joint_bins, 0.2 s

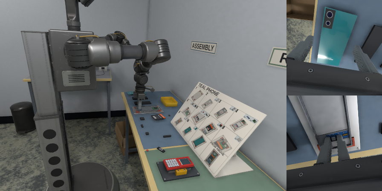R joints 94 -4 -119 100 -61 -1 21, 429 -5 28, 0 0 -100, -14 -99 0, 14. L joints 102 37 -127 95 -59 7 -39, 538 327 64, 0 -1 -100, -10 -99 1, 88. Torso joints 755. Base. Camera 71 -947 500, 35 87 -35, 93 -35 6

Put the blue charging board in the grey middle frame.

131 129 131 131 126 130 130 32 128 128 128 128 128 128 128 205 128 128 128 128
